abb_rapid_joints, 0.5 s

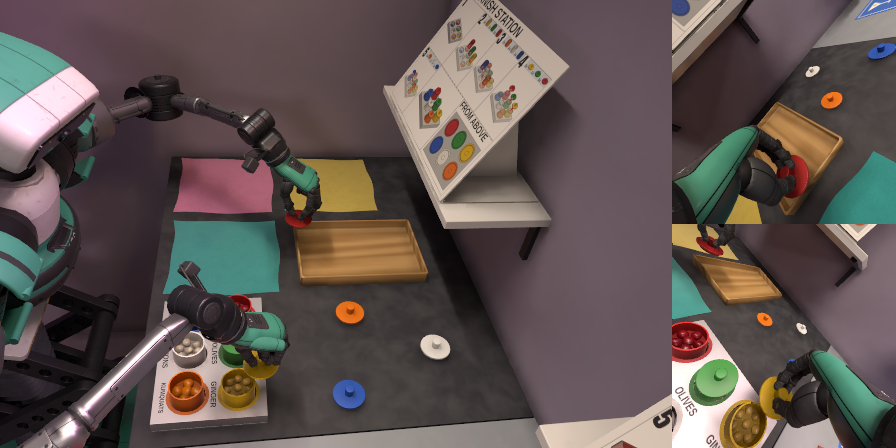R joints 82 77 -62 128 -108 66 -149, 490 -217 898, 0 0 -100, 93 37 0, 9, tips 15 35 124, 24 58 125, 7 59 125, -10 43 56, -22 42 51. L joints 93 56 -71 108 66 -70 35, 582 172 908, 1 2 -100, -95 31 0, 8, tips 15 -33 124, 24 -54 125, 7 -59 125, -10 -43 56, -22 -42 51. Torso joints 158. Base. Camera 476 -805 1694, 15 76 -64, 99 -12 10
T_ROB_R: MoveAbsJ [82.0,76.7,-61.9,127.9,-108.0,66.0,-149.0], vmax, fine, tool0;
T_ROB_R: g_MoveTo 8.6;
T_ROB_R: Set_thumb [15.4,35.1,124.1];
T_ROB_R: Set_index [24.4,57.8,125.1];
T_ROB_R: Set_middle [6.7,59.5,125.4];
T_ROB_R: Set_ring [-10.0,43.2,55.8];
T_ROB_R: Set_little [-21.9,41.7,51.1];
T_ROB_L: MoveAbsJ [93.1,56.0,-71.4,108.3,66.0,-70.4,34.6], vmax, fine, tool0;
T_ROB_L: g_MoveTo 7.9;
T_ROB_L: Set_thumb [15.5,-33.1,123.8];
T_ROB_L: Set_index [23.7,-53.5,124.8];
T_ROB_L: Set_middle [6.7,-58.6,125.1];
T_ROB_L: Set_ring [-10.0,-43.1,55.6];
T_ROB_L: Set_little [-21.8,-41.6,50.6];
Set_torso [157.7];
Set_base [0.0,0.0,0.0];

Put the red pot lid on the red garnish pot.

T_ROB_R: g_MoveTo 0.0;
T_ROB_R: Set_thumb [16.8,48.8,119.6];
T_ROB_R: Set_index [22.1,51.9,123.0];
T_ROB_R: Set_middle [6.0,52.9,121.8];
T_ROB_R: Set_ring [-10.2,43.5,55.6];
T_ROB_R: Set_little [-21.2,40.8,51.8];
T_ROB_L: g_MoveTo 0.0;
T_ROB_L: Set_thumb [15.6,-46.1,119.5];
T_ROB_L: Set_index [22.8,-50.3,123.6];
T_ROB_L: Set_middle [5.9,-48.9,120.4];
T_ROB_L: Set_ring [-10.1,-43.4,55.4];
T_ROB_L: Set_little [-21.2,-40.8,51.2];
Set_base [-42.9,-5.2,-0.1];
